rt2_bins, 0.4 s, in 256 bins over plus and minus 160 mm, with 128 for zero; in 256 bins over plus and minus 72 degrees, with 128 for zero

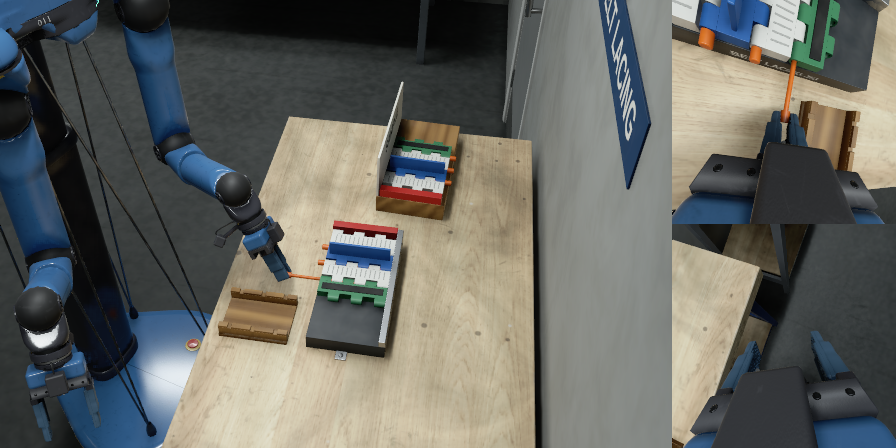R 376 -512 965, 35 -35 -87, -71 -71 0, 73. L 500 29 897, 54 -8 -84, 26 -93 26, 12. Base. Camera 1130 -978 2150, -32 66 -68, 90 44 -1

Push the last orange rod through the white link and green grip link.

0 128 128 128 128 128 128 56 163 138 129 128 128 128 255 128 128 128
